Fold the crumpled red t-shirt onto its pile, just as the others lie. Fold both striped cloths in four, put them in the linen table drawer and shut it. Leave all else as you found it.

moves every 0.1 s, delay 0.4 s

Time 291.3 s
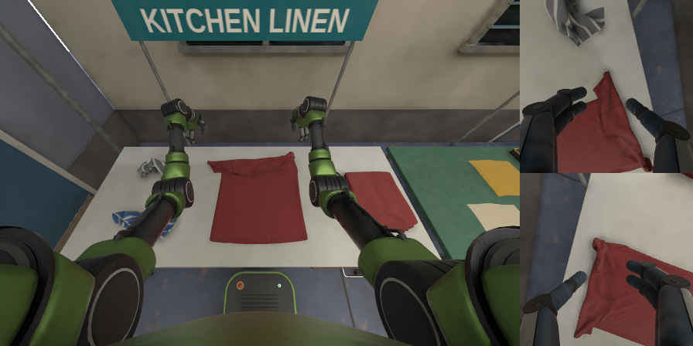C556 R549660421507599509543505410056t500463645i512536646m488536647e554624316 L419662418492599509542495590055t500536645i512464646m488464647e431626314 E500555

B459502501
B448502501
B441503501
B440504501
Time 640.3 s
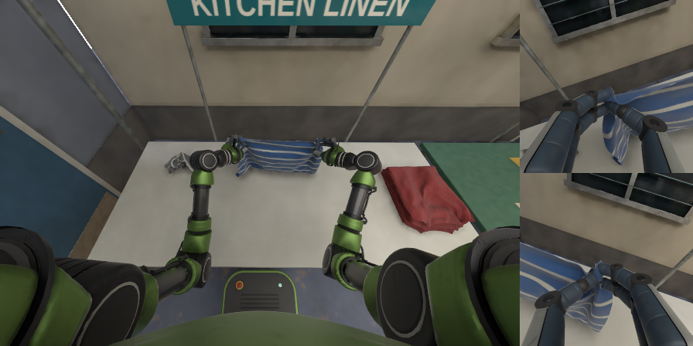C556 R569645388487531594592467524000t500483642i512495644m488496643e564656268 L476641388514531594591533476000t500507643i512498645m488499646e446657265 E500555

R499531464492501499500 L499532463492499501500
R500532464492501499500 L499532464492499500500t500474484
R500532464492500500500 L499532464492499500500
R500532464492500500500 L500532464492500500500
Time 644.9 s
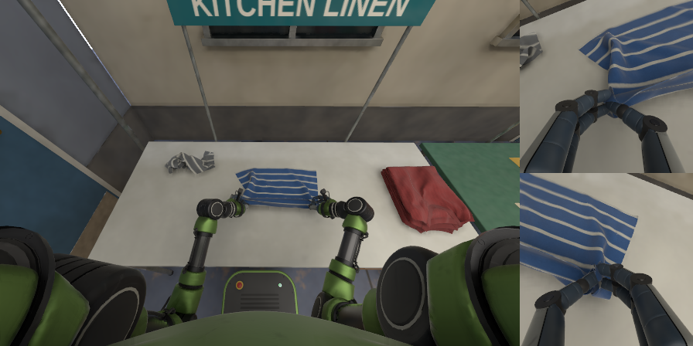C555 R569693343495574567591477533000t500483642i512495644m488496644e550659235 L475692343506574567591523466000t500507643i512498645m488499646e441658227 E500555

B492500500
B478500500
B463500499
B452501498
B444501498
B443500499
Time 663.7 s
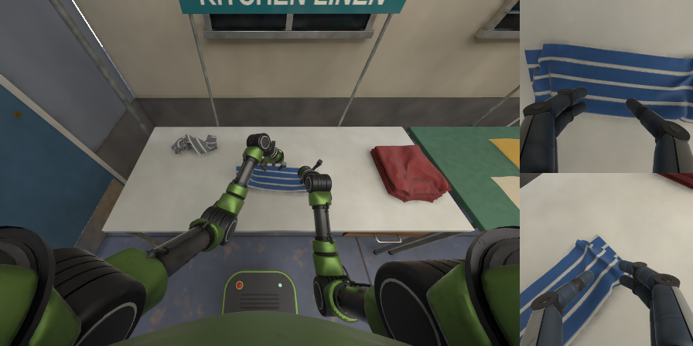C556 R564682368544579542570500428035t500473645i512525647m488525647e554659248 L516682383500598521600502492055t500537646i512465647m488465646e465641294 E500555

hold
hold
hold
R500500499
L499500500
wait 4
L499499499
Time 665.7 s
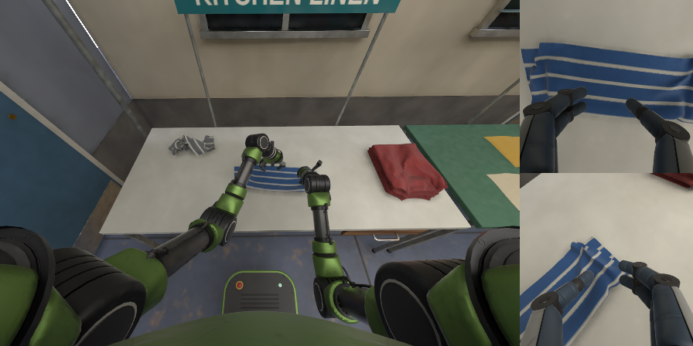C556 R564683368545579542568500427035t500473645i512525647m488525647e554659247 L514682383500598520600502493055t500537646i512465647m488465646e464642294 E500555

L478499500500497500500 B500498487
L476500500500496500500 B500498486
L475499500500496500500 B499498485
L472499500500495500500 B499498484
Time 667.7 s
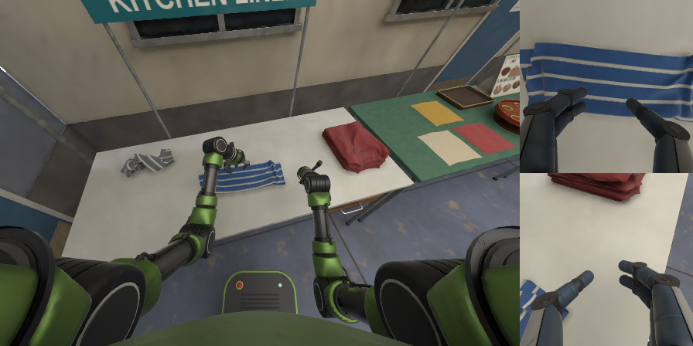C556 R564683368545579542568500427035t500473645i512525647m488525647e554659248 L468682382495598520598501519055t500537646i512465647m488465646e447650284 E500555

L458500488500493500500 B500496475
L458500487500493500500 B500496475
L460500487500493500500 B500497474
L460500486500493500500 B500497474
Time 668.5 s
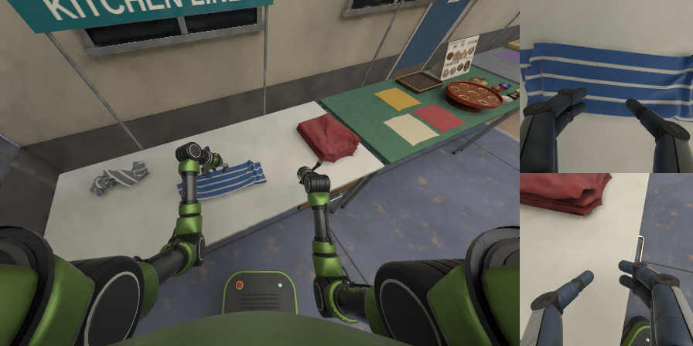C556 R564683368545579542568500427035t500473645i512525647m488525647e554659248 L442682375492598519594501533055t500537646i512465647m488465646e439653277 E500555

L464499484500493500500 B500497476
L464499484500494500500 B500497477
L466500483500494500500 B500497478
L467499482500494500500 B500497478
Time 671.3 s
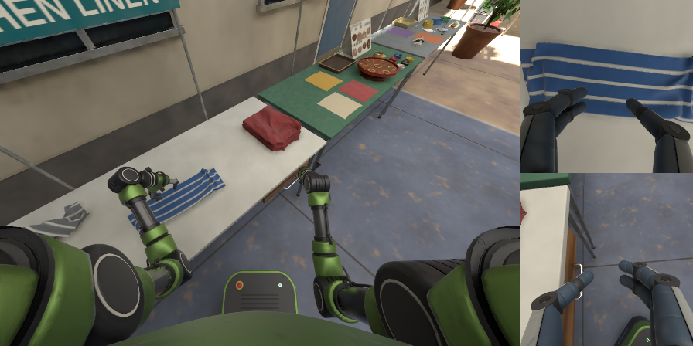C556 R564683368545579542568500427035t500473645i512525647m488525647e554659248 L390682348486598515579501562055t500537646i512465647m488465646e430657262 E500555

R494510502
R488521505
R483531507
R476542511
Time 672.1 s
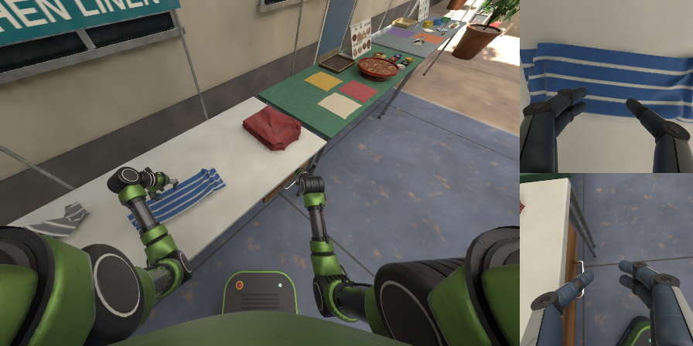C556 R561689370545579542568500427035t500473645i512525647m488525647e554659248 L390682348486598515579501562055t500537646i512465647m488465646e430657263 E500555

R479546511
R484539509
R488532507
R493523506
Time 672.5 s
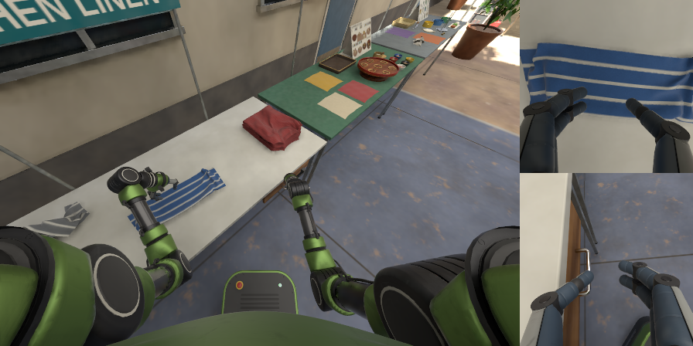C556 R552706374545579541568499427035t500473645i512525647m488525647e553659252 L390682348486598515579501562055t500537646i512465647m488465646e430657262 E500555

R496516504
R497513502
hold
Rt500496501
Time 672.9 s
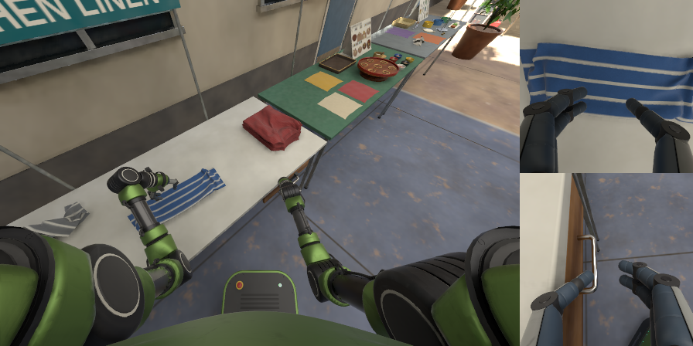C556 R547718378545579542568500427034t500475645i512525647m488525647e551658258 L390682348486598515579501562055t500537646i512465647m488465646e431657262 E500555

Rt500495501
R499511500t500494501
Rt500493500
R499510500t500496500i500498500m500498500
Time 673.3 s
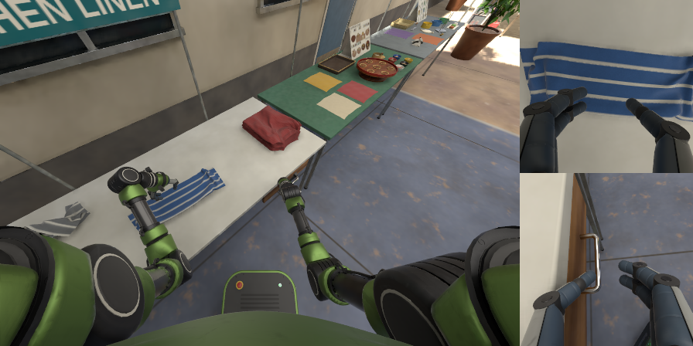C555 R545719380542579545569505427032t500477645i512525647m488525647e551658260 L390682349486598515579501562055t500537646i512465647m488465646e430657264 E500555

R500508499496501495500
R502506498496501496500
R505502496497500498500
R508497494499500500500i500499500
R512493493501500504500
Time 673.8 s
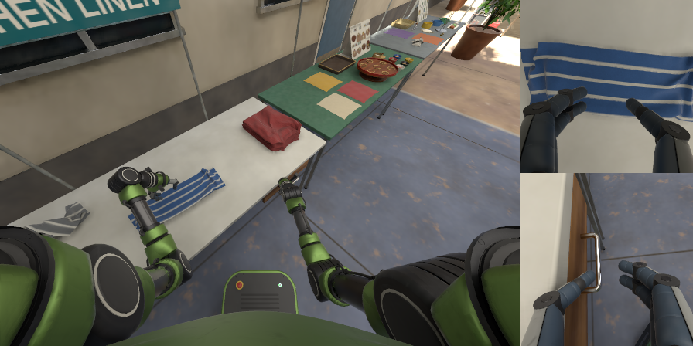C555 R545719380541579545568506427032t500476645i512525647m488525647e551658259 L390682349486598515579501562055t500537646i512465647m488465646e430657264 E500555

R514490491503499508500
R515491491504498512500t500502500
R514496493506498515500t500503500
R513500496507497517500
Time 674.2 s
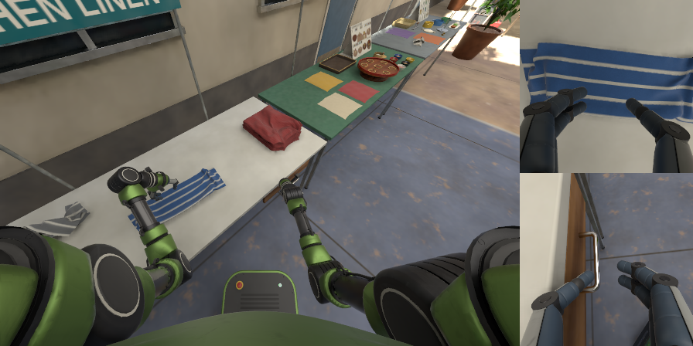C556 R547720378540580545568506427033t500473646i512523647m488524647e552659257 L390682349486598515579501562055t500537646i512465647m488465646e430657263 E500555

R512503497507497519500
R512504498507497519500
R511504498507497520500
R511504498508497520500
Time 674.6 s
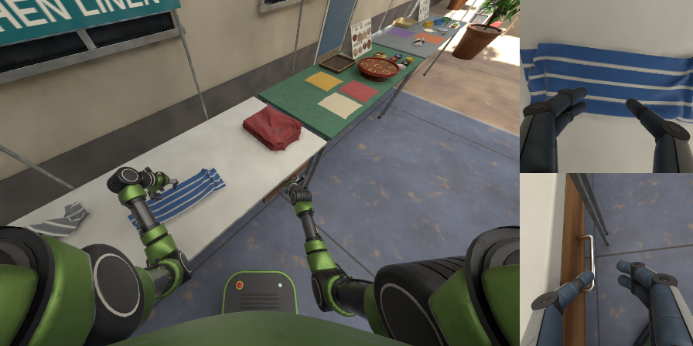C556 R551718375530582548568517429032t500474646i512523647m488524647e554659251 L390682348486598515579501562055t500537646i512465647m488465646e430657263 E500555

R510504499508497520500
R509506501508496520500
R507507504508496520500
R504509508508495519500
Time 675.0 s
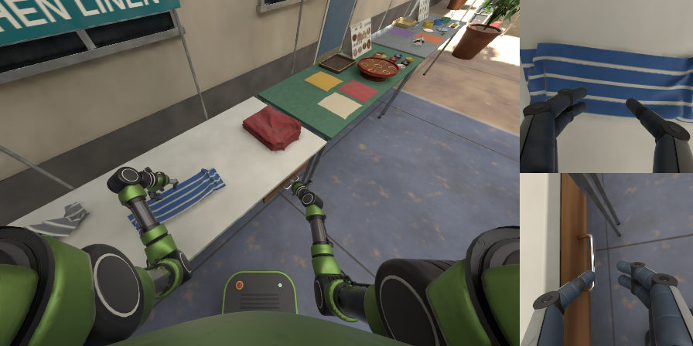C556 R554719375511583554565535433030t500476646i512523647m488524647e555659248 L390682348486598515579501562055t500537646i512465647m488465646e430657262 E500555

R502511511508495519500
R500511513508494517500
R499510513507495516500
R499508510505496512500
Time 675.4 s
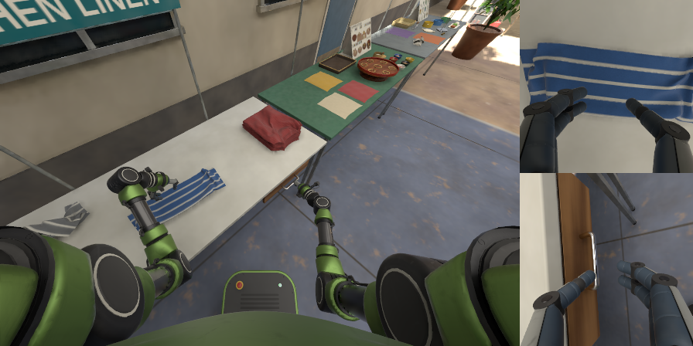C556 R556721375491579561558554439030t500476646i512523647m488524647e556659250 L390682348486598515579501562055t500537646i512465647m488465646e430657263 E500555

R499505507503497509500
R499503504502498505500
hold
R500500500
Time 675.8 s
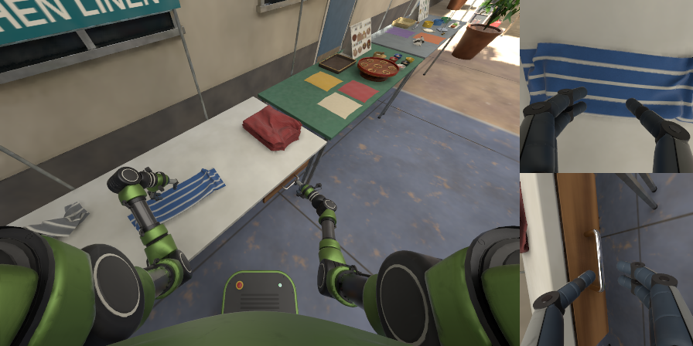C556 R555725379473570566550569448030t500476646i512523647m488524647e559658259 L390682348486598515579501562055t500537646i512465647m488465646e430657262 E500555

hold
hold
R500500500
R499501501
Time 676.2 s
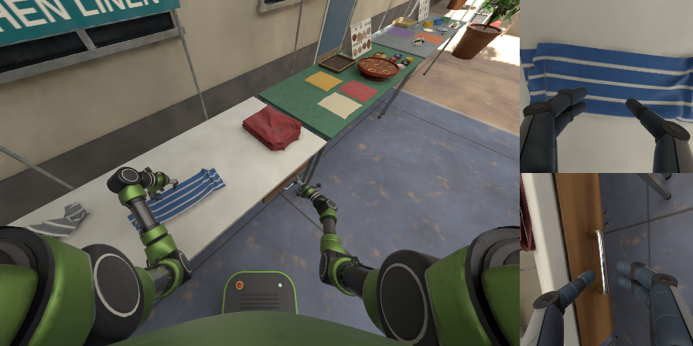C556 R555726381466565567546574451030t500476646i512523647m488524647e561657265 L390682348486598515579501562055t500537646i512465647m488465646e430657262 E500555

R498503504
R497505506
R496507508
R495508509
R494509511
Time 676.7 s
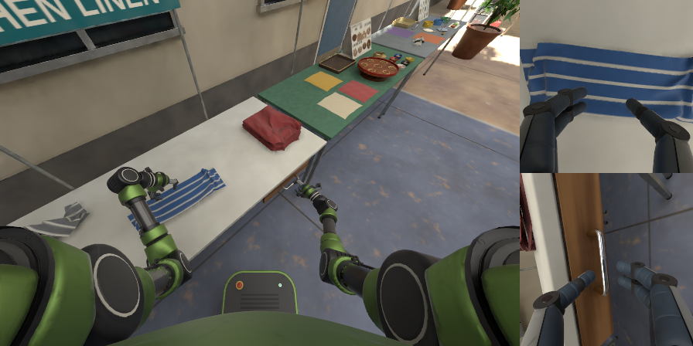C556 R555727381465565567546574451030t500476646i512523647m488524647e561657265 L390682348486598515579501562055t500537646i512465647m488465646e430657262 E500555

R494510511
R495509511
R496507509
R497505506
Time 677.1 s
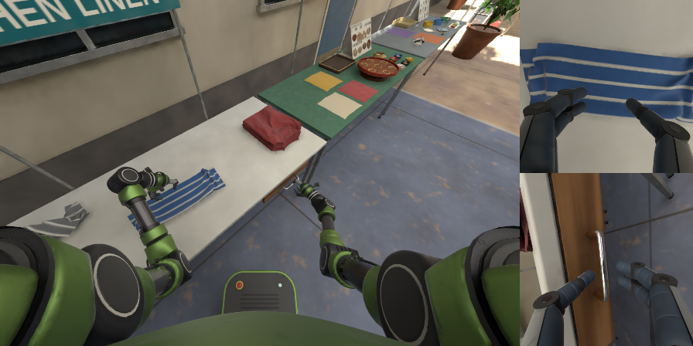C556 R553729384465565567546574451030t500476646i512523647m488524647e562655269 L390682348486598515579501562055t500537646i512465647m488465646e430657262 E500555

R498503504
R499502502
hold
hold
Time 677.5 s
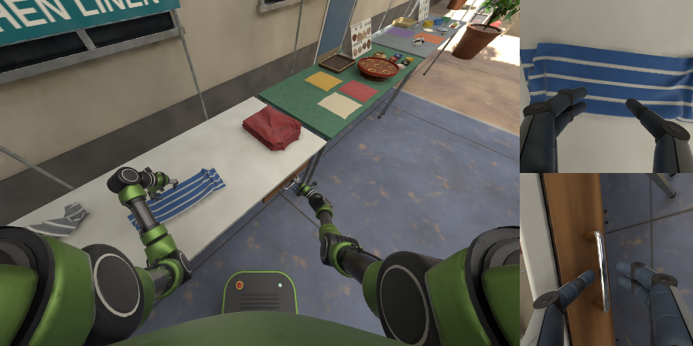C556 R552732388465565567545575451030t500476646i512523647m488524647e563653277 L390682348486598515579501562055t500537646i512465647m488465646e430657262 E500555

hold
hold
Rt500505500i500494500m500494500
R500499499
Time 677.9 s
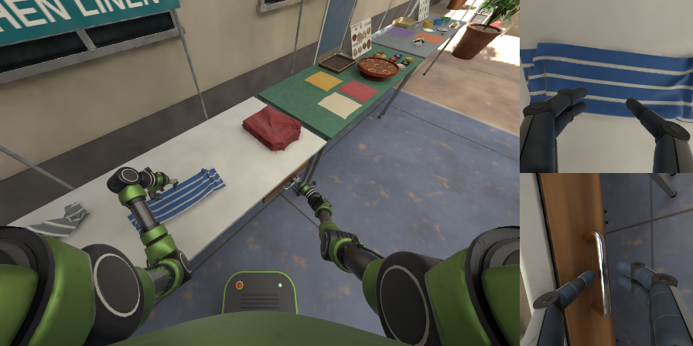C556 R551733389465565567546574451030t500476646i512523647m488524647e564652280 L390682348486598515579501562055t500537646i512465647m488465646e430657262 E500555

Rt500505500i500494500m500494500
Rt500505500i500494500m500494500
Rt500505500i500494500m500494500
Rt500503500i500494500m500494500
Rt500500499i500494500m500494500
Ri500494500m500494500
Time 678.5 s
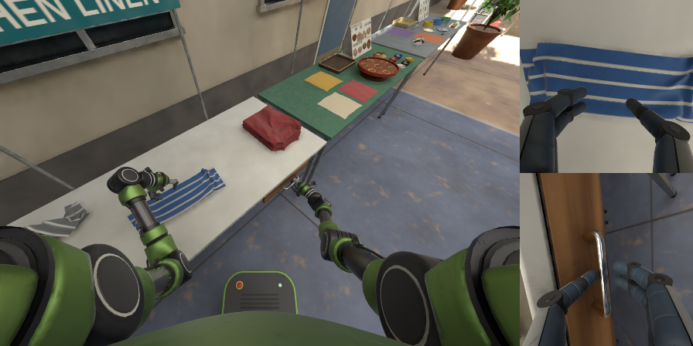C556 R551733389465565567546574451020t500480646i512518647m488518647e564651280 L390682348486598515579501562055t500537646i512465647m488465646e430657262 E500555

Rt500499500i500494500m500494500
Rt500506498i500495498m500495498
Rt500519492i500487493m500488493
Rt500529484i500479487m500480488
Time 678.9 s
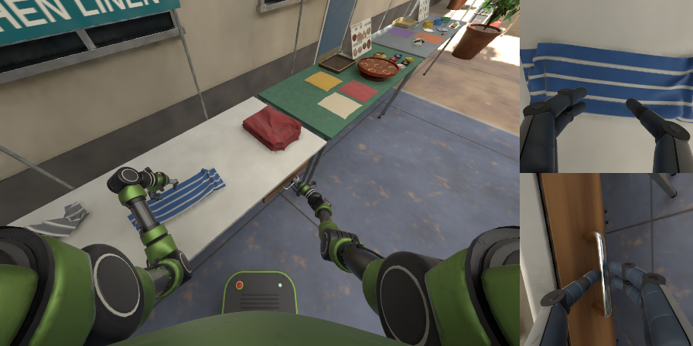C556 R551733389465565567546574451011t500483646i512511647m488511647e564651280 L390682348486598515579501562055t500537646i512465647m488465646e430657262 E500555

Rt500531482i500476486m500478487
Rt500529483i500476486
Rt500526485i500475485
Rt500514492i500481489
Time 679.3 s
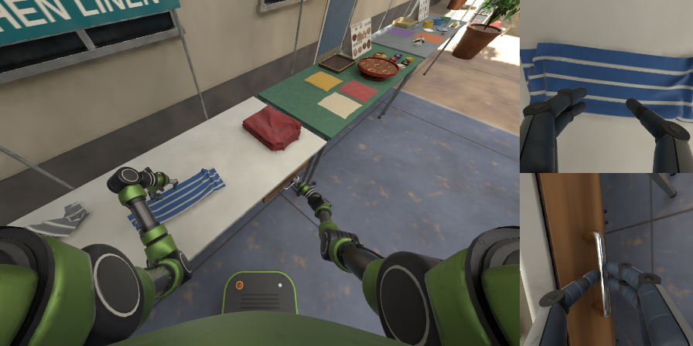C556 R551733389465565567546574451006t500484645i512507647m488506646e564651280 L390682348486598515579501562055t500537646i512465647m488465646e430657262 E500555

Rm500485492
Ri500481489
Rt500514492i500480489m500484491
R501496499
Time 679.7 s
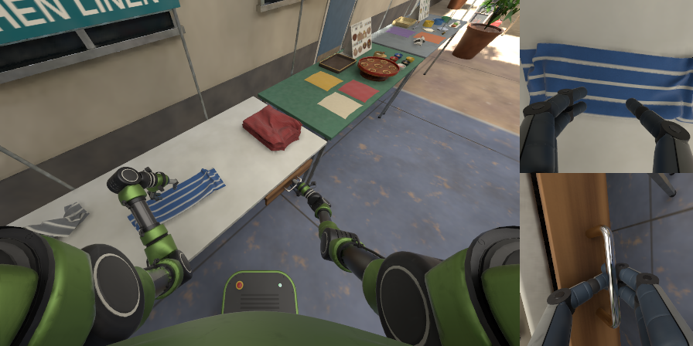C556 R551734388465566567545574451000t500500637i512502644m488499642e564651280 L390682348486598515579501562055t500537646i512465647m488465646e430657262 E500555

R502496498i500479488
R505496496t500514491m500483490
R507496493i500478487
R510496489
R512496487
R514496485
R514496485
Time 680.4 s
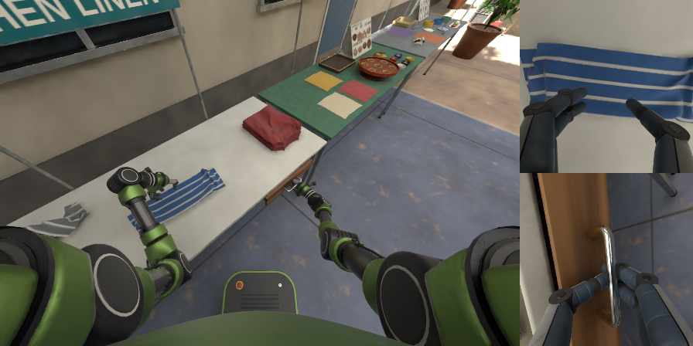C556 R551734388465565567545575451000t500500638i512502645m488499643e564651280 L390682348486598515579501562055t500537646i512465647m488465646e430657262 E500555

R515496484
R514496485
R514496485
R513496486
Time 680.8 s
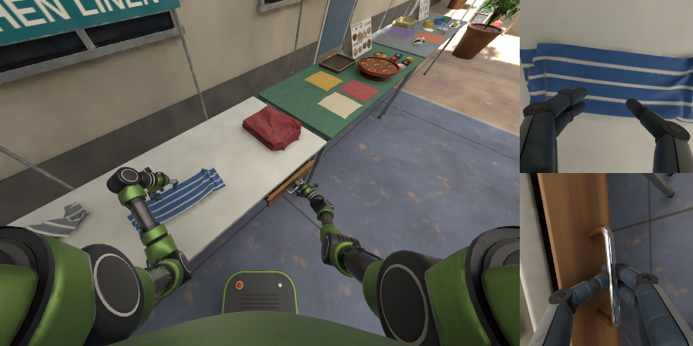C556 R554734385465565567545575451000t500500638i512502645m488499643e564653276 L390682348486598515579501562055t500537646i512465647m488465646e430657262 E500555

R511496488
R509496491
R506496493
hold
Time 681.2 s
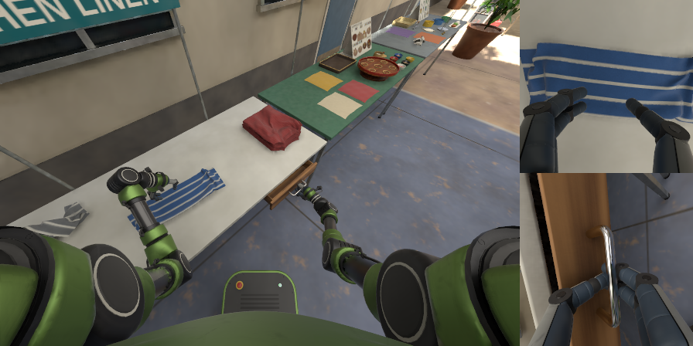C556 R558734380465565567545575451000t500500638i512502645m488499643e564654271 L390682348486598515579501562055t500537646i512465647m488465646e430657262 E500555

hold
hold
hold
R503496497
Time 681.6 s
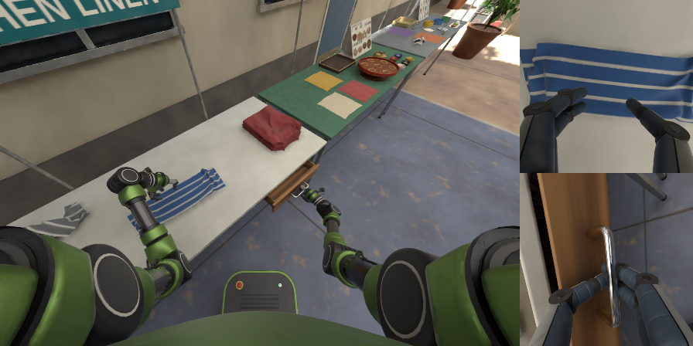C556 R561734378465565567545575451000t500500638i512502645m488499643e565655269 L390682348486598515579501562055t500537646i512465647m488465646e430657262 E500555

R505497495m500483491
R508497491
R512498487t500515491
R515498483m500483490
R518499480
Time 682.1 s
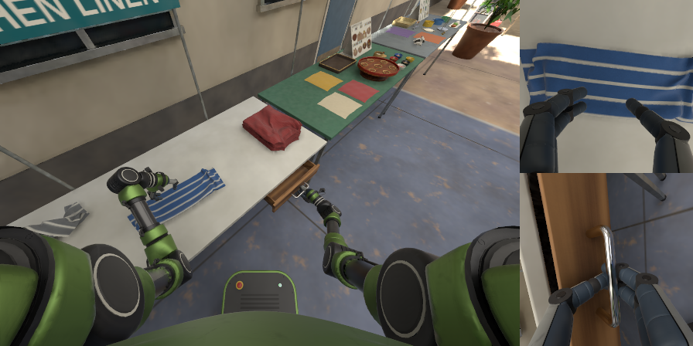C556 R561734377465565567545575451000t500500638i512502644m488499643e565655268 L390682348486598515579501562055t500537646i512465647m488465646e430657262 E500555

R520499478
R521499478
R521499477i500479488m500483490
R521499477
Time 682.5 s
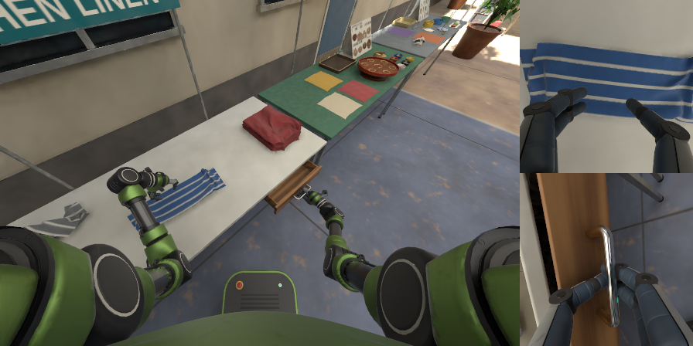C556 R565734374465565567545575451000t500500639i512501644m488498643e565656266 L390682348486598515579501562055t500537646i512465647m488465646e430657262 E500555

R521499477
R520499478t500516490m500482490
R520499478
R520498477i500479487
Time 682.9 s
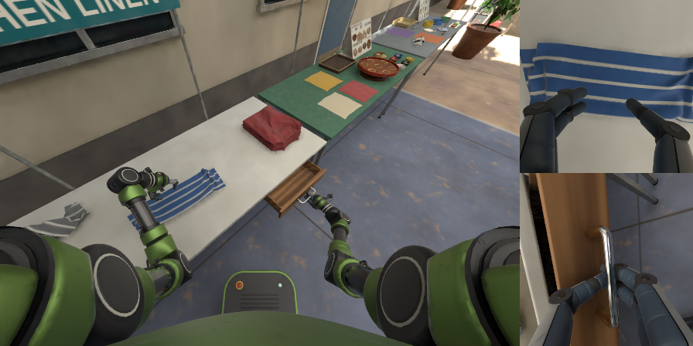C556 R571734368465565567545575451000t500500639i512501644m488498643e565657263 L390682348486598515579501562055t500537646i512465647m488465646e430657262 E500555

R521498477
R521498477t500517489
R520498477
R520498478i500478487
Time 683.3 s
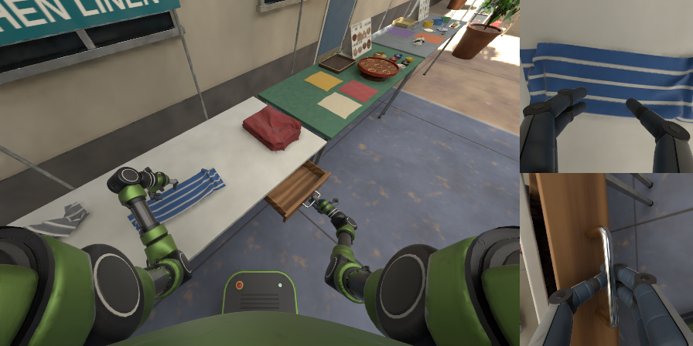C556 R577734361465565567545575451000t500500639i512500644m488498643e566657259 L390682348486598515579501562055t500537646i512465647m488465646e430657262 E500555

R519498479
R517498481
R513498485
R510498489
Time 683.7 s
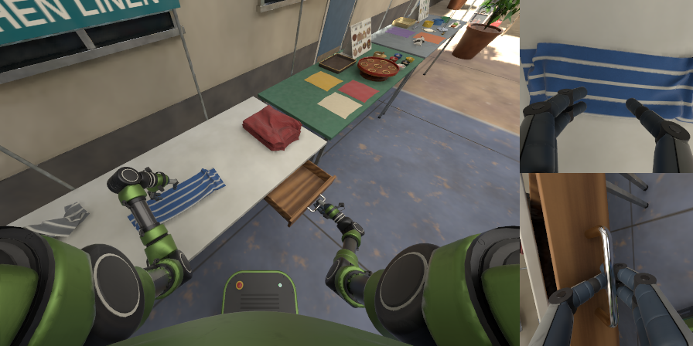C556 R583734355465565568545575451000t500500639i512500644m488498644e566658257 L390682348486598515579501562055t500537646i512465647m488465646e430657262 E500555

hold
R504498495
R502498497
hold
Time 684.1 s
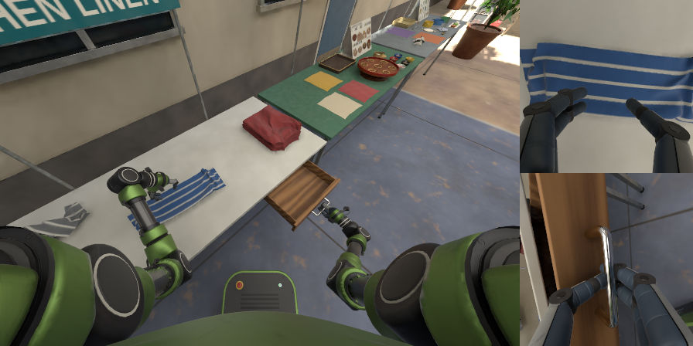C556 R588734350465565567545575451000t500500639i512500645m488497644e567658255 L390682348486598515579501562055t500537646i512465647m488465646e430657262 E500555

Ri500478486
hold
R502498497
R505498493
R509498489
R509498489
hold
